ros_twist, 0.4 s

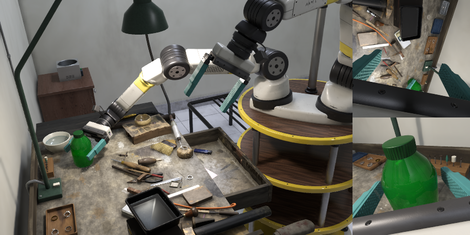R 639 -735 59, 96 -8 -26, -9 -100 0, 110. L 679 -178 396, 34 -45 -83, 56 -62 56, 110. Camera 1494 165 818, -78 -42 -47, -45 89 -5

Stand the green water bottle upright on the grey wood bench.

right_twist: {linear: {x: -0.113, y: 0.011, z: 0.038}, angular: {x: 0.03, y: 0.25, z: 0.00}}
right_gripper: {position: 0.110}
left_twist: {linear: {x: 0.000, y: 0.000, z: 0.000}, angular: {x: 0.00, y: 0.00, z: 0.00}}
left_gripper: {position: 0.110}
